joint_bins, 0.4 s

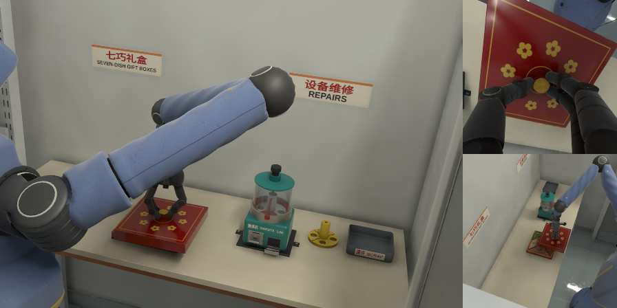R joints 124 38 -126 125 -62 15 56, 623 -186 139, -2 4 -100, -43 90 4, 21, tips 0 -22 176, 15 20 178, -15 23 178. Torso joints 645. Base. Camera -620 -935 1012, 84 36 -41, 42 -90 8

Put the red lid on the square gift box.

117 101 133 93 132 137 125 10 128 128 128 128 128 128 128 128 128 127 128 128 128
